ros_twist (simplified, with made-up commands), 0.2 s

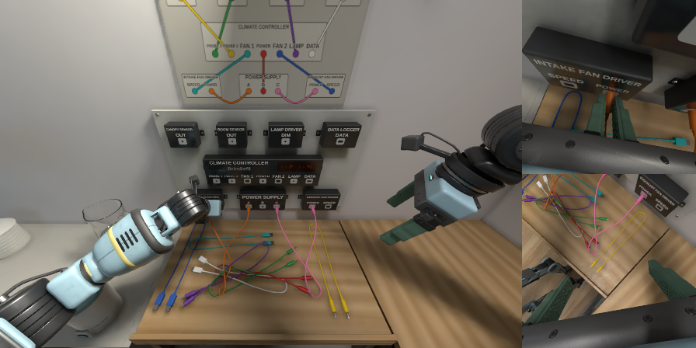R 429 -271 306, 22 29 -93, 81 -59 1, 110. L 634 180 126, 70 0 -71, 0 -100 0, 11. Base. Head 0 34. Camera 180 0 579, 83 0 -55, 0 -100 0

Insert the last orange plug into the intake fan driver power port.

right_twist: {linear: {x: 0.037, y: 0.099, z: -0.052}, angular: {x: 0.09, y: -0.09, z: -0.09}}
right_gripper: {position: 0.070}
left_twist: {linear: {x: -0.005, y: 0.004, z: 0.004}, angular: {x: 0.00, y: -0.01, z: 0.01}}
left_gripper: {position: 0.024}
cmd_vel: {linear: {x: 0.000, y: 0.000}, angular: {z: 0.00}}
head: {pan: 0.00, tilt: 0.00}
